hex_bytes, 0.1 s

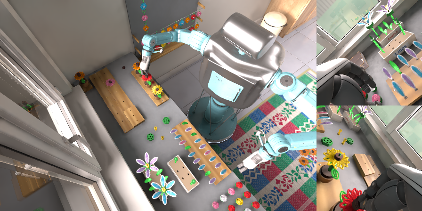R -120 1088 828, 0 100 -1, -44 -1 -90, 0, tips 14 41 124, 23 46 124, 6 48 124. L 405 1045 202, 0 100 0, 79 0 61, 28, tips 15 -25 124, 24 -68 126, 6 -68 125. Base. Camera 1248, -3 88 47, 100 3 0

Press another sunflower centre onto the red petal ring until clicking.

8077F680B800800800FED800800800800800800800800800800800800800800800B65800800800800800800800800800800800800
